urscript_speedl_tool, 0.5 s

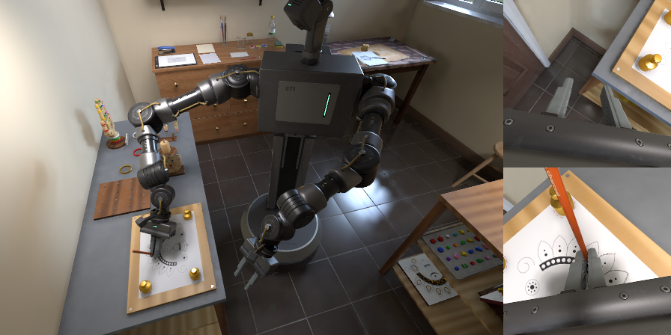R -330 846 423, -17 76 -62, -97 0 26, 5. L -13 783 311, -47 80 -37, -62 0 79, 42. Base. Camera 883, 1 70 71, 100 -1 0

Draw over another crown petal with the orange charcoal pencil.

speedl(in_tool([0.014, 0.081, 0.016, 0.00, 0.00, 0.00]), a=5) # right
rq_move(255) # right
speedl(in_tool([0.000, 0.000, 0.000, 0.00, 0.00, 0.00]), a=5) # left
rq_move(157) # left
set_base([0.000, 0.000, 0.000])
